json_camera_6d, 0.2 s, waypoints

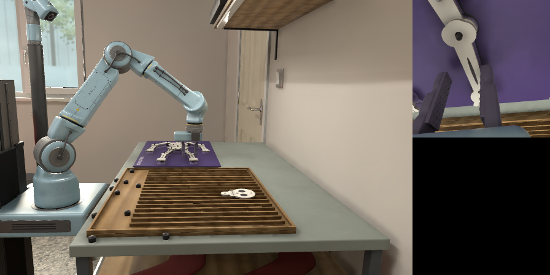R -47 64 1227, -3 98 18, 99 0 14, 36. Base. Camera 1173, 2 -98 -18
{"arm": {"position": [-0.047, 0.064, 1.227], "rotation": [-0.140, -0.183, 0.973, 0.990, 0.000, 0.142], "gripper": 0.036}, "base": [0.000, 0.000, 0.000]}

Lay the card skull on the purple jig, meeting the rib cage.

{"arm": {"position": [-0.045, 0.060, 1.226], "rotation": [-0.149, -0.174, 0.973, 0.989, -0.006, 0.150], "gripper": 0.036}, "base": [0.000, 0.000, 0.000]}
